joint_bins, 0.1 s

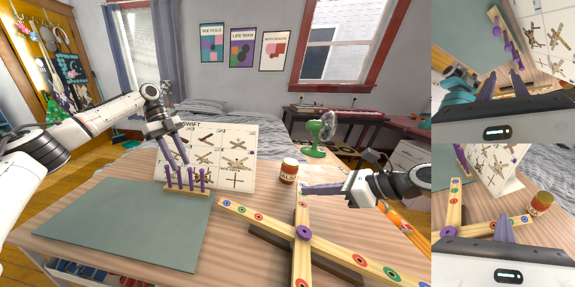R joints 101 41 -111 80 138 -38 130, 623 -93 114, 32 69 -65, 91 -42 0, 0. L joints 97 56 -80 68 118 -105 -82, 494 328 185, -11 -48 -87, 98 -21 -1, 41. Torso joints 347. Base. Camera 154 38 475, 82 37 -43, 41 -91 0

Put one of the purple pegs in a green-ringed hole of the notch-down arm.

128 128 128 128 128 128 128 0 127 132 129 122 128 130 131 82 128 128 128 128
